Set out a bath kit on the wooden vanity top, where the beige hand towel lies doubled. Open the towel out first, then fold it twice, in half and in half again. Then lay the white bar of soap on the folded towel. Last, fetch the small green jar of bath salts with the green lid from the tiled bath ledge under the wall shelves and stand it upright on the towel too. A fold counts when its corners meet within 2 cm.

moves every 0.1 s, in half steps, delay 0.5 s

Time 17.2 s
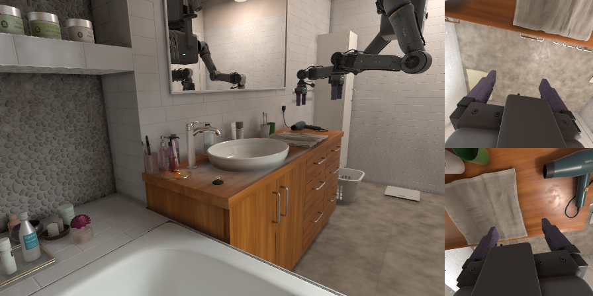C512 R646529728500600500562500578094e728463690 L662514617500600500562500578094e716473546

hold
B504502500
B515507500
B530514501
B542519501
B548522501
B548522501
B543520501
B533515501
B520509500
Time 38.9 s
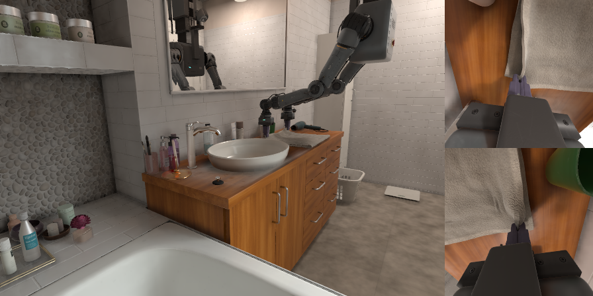C512 R625577741500600500422500562005e696497693 L572577674500600500578500437004e634499613

R492518518 L489516508
R491520521 L489522508
R492520518 L489522506
R495518512 L493518504
R498514505 L496514502
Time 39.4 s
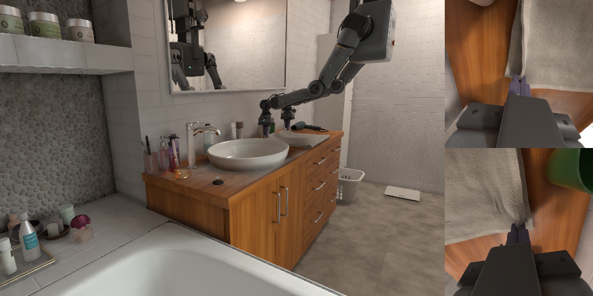C512 R625578743500600500422500562005e694496695 L572578675501600500578500437004e633498615

R499510503500500500531 L500510500500500500532
hold
hold
hold
hold
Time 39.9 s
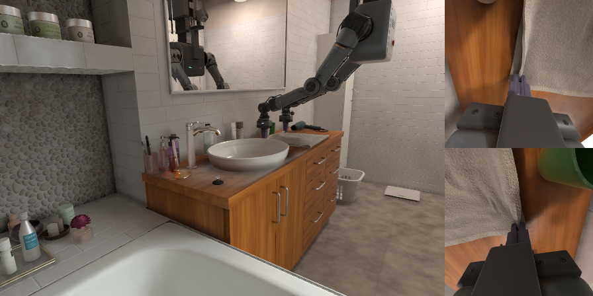C512 R623583747500600500422500562005e689491699 L569583677500600500578500437004e629494618

hold
hold
hold
R499496498 L500496500
R499484498 L500484500
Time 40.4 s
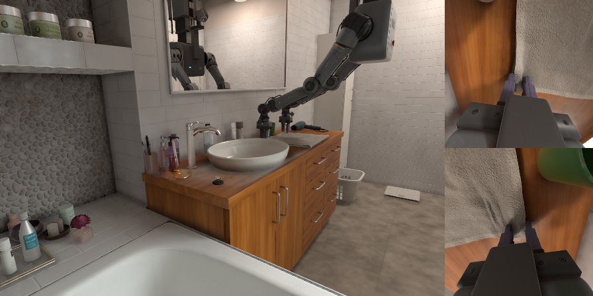C512 R623584747500600500422500562036e689491700 L569584676501600500578500437035e629494619

R502470499 L499470498
R503458501 L499458498
R500452500 L500454500
R500460500 L501460502
R500474500 L501474502
R502488499 L500488500
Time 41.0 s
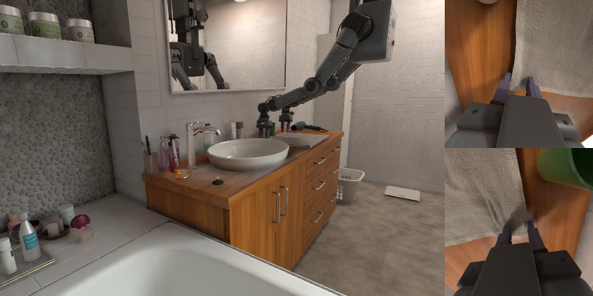C512 R623579747500600500422500562036e691493698 L569579676500600500578500437036e630495617

L500496500
hold
hold
R508496493500504500500 L510494497501490502500
R519492485500510500500 L520488491504476503500
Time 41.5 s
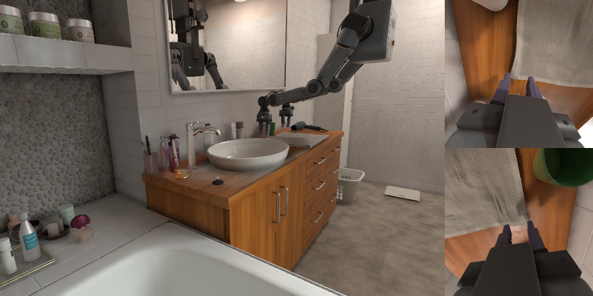C512 R623572747500600500422500562036e694495697 L569572676500600500578500437036e632497615

R538486473500516500500 L536480483505460502500
R548482463500522500500 L548472479506444503500
R552478458500524500500 L553470485507436505500e548526467
R553478455500526500500 L553472492509432504500
R546482459499526498500 L550474509509430504500
R541486462499526498500 L544480522508430502500
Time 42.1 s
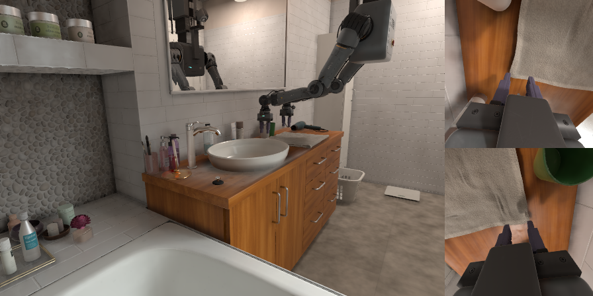C512 R626570744500600500425500566036e699499694 L572569675499600502585502448036e638501611

R538488466500526500500e542512502 L539484534508432502500
R538490466500526500503e541508508 L541486537507432505503
R537490464499526498500e544506510 L541486537507432505500
R537490464499528498500 L538484536509432504500
R537490467500528500500 L539484538509432504500e494488531
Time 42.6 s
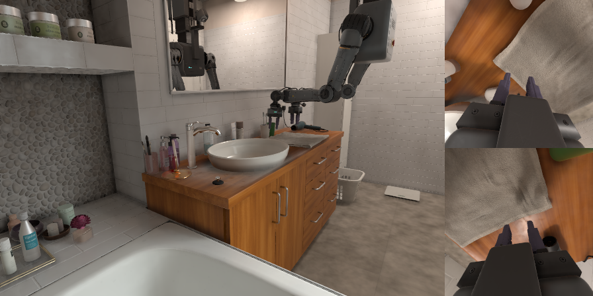C512 R641564732500600500445500583036e716506690 L587561675491599508599508515036e647506604

R537488467500526500500 L538486536509430504500e484488525
R537488464499526498500 L540486535509430504500e478486523
R536490465499526498500 L540486535508432502500e476482527
R536490465498524501500 L537486535508434502500e476480531
R533490469498522501500 L534486529509440504500e479480532
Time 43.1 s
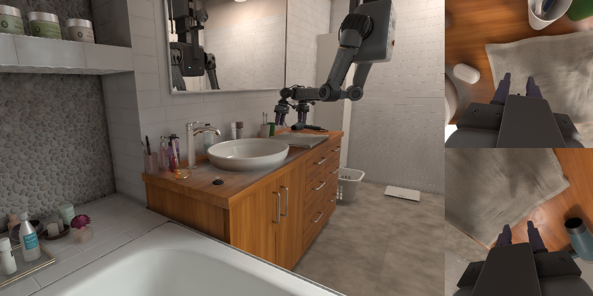C512 R651561722500600501468499595039e729508692 L598557685481598507568508573039e647503611

R526494477499518498500e531498506 L528490521506454503500e487484525
R515496485499512498500e521498498 L518492516504470500500e492488515
R506498490 L508496507502484499500e497494506
hold
hold
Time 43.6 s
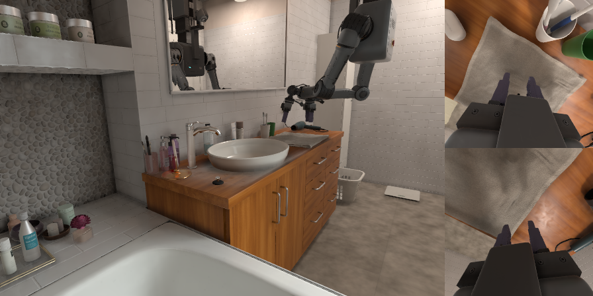C512 R660558713499600500490500599039e741508698 L607553693475597501517503599039e641499619

hold
B500501497
B501505489
B503512477
B505518464
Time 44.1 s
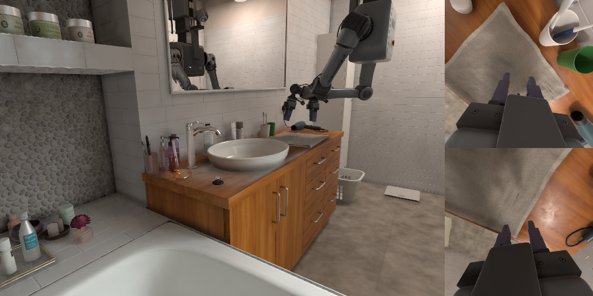C512 R663557710500600500497500600039e743508697 L611552696474597499497500600039e640497621

R497500499 B506523453
B508528445
B509531437
B510534430
B511536426
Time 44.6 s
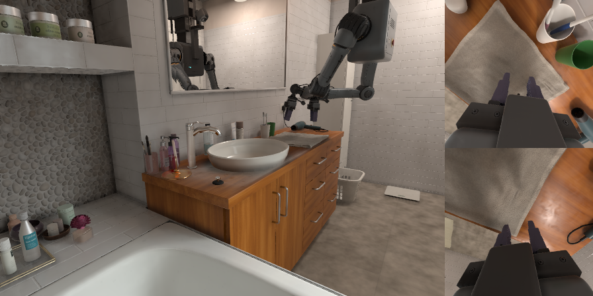C512 R666557710500600499505501600039e744508692 L613552700474597501505500600039e636497622

B511537425
B511537425
B511536427
B511534431
B510531437
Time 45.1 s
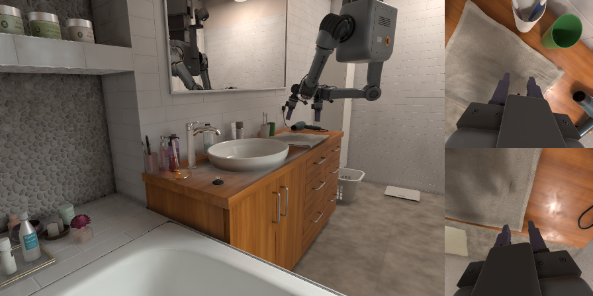C512 R674557708500600499531501595039e745508671 L620552712475597508531500595039e623497630

B508527445
B506522454
B505517465
B503511477
B501505489
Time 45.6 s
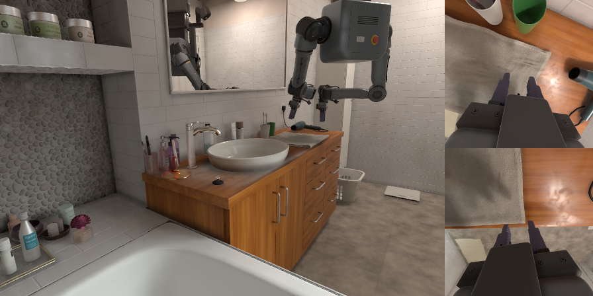C512 R680557705500600500553501585039e739508649 L628552722478597513553500585039e611497643

hold
hold
hold
hold
hold
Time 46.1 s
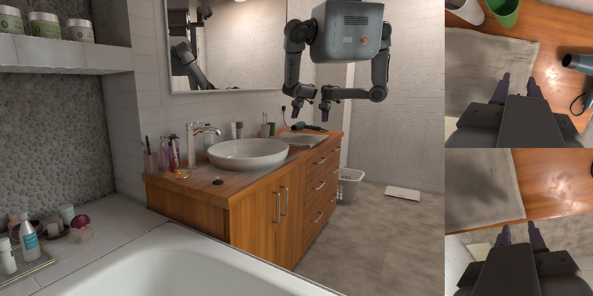C512 R683557702500600500563500578039e735508640 L634552726480597516563500578039e607497649

hold
Le491504496
Le479508492
Le475510488
Le476510484
Le479510483
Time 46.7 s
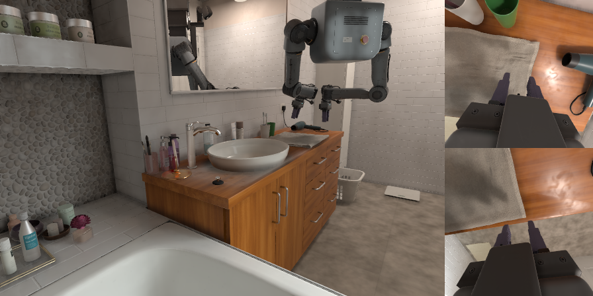C512 R683557702500600500562500578039e735508641 L634552725480597516562500578039e607497649

Le481510484
Le482510485
Le484508485
hold
Le490506487
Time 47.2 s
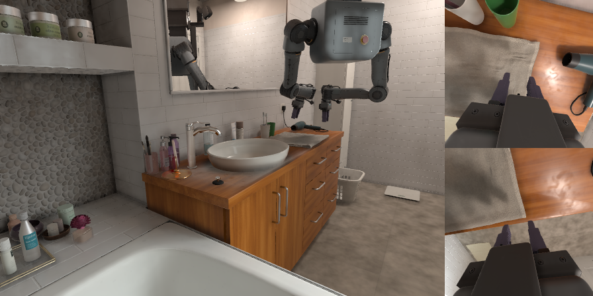C512 R683557702500600500562500578039e735508640 L634552725479597516562501578039e601499646

hold
Le492506488
hold
hold
R502506501 L498508510
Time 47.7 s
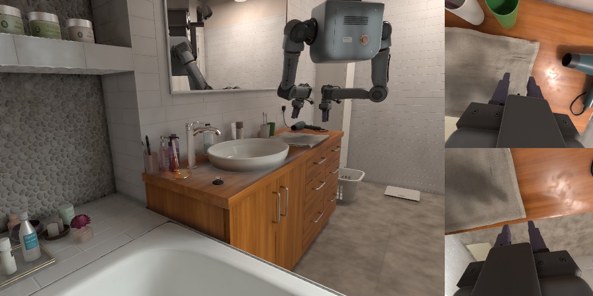C512 R683557703500600500562500578039e735508640 L634552726479597516562500578039e597501643

R503512503 L496518522
R502522505 L489530539e512490520
R503530508 L485540554e513482533
R503536508 L480546563
R506538507 L482550564
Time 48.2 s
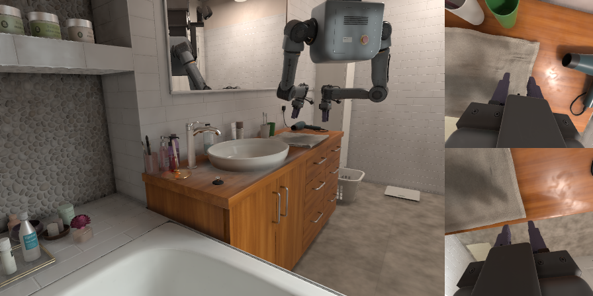C512 R683558702500600500562500578039e735508640 L633553726480597516562500578039e596502642

R506538507 L483552560
R503538503 L482548553
R502530501 L483538538
R500520500 L489526524
R502510501 L496512511
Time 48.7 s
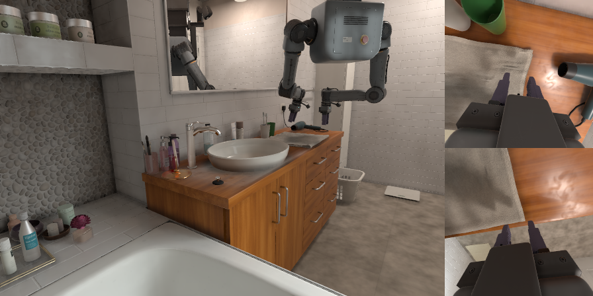C512 R684566704500600499562501578039e726510635 L629564741479597515562501578039e602496652

hold
R500500500
hold
L498502499
R500508500e498508499 L500510500e494510500
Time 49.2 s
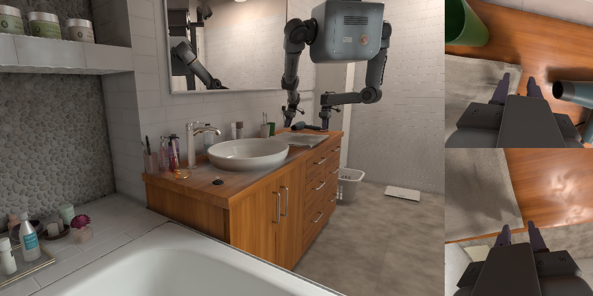C512 R685573705500600499562501578039e717510630 L626573750480597516562500578039e608487662

R500522500e498522499 L500522500e496522500
R498526499e500528500 L500526500e498530499
R500518500e502520501 L502518501e499522497
R502506501e502508501
Re498500499
hold
